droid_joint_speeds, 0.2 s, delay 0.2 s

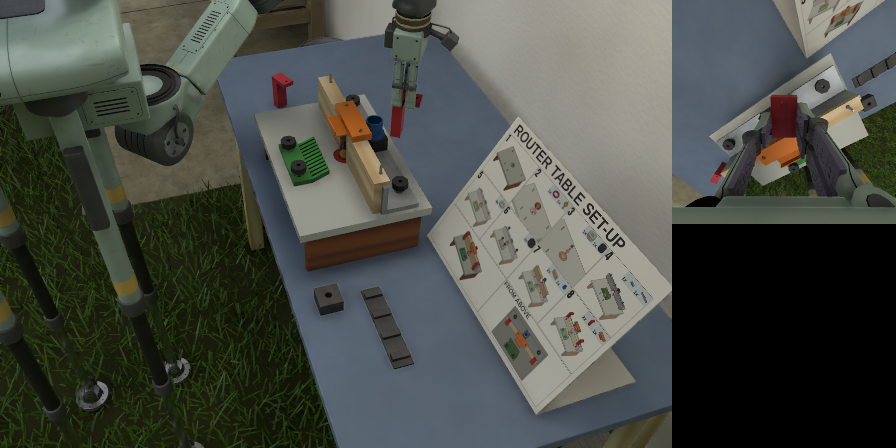R joints -42 118 74 89 62 104 -19, 710 -73 308, 0 0 -100, -57 -82 0, 30. Torso joints 613. Base. Camera 249 -1058 1030, 22 67 -71, 95 -30 1

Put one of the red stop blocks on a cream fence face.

[0.08, 0.05, -0.25, 0.30, -0.22, 0.03, -1.21, 0.83, 0.002, 0.000, 0.000, 0.00]
